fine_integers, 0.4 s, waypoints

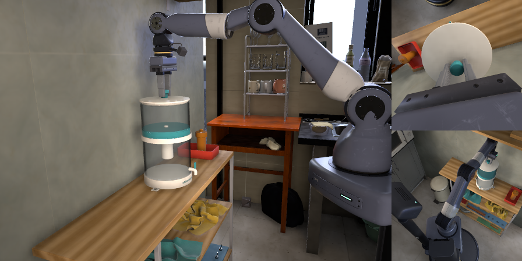R 549 -368 317, 0 0 -100, 59 81 0, 31. Camera 700 650 424, -24 -94 -23, -97 25 -2
54897,-36762,31727,9768,29810,1,3063

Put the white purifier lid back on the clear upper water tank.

54851,-36686,30894,9867,29815,68,110
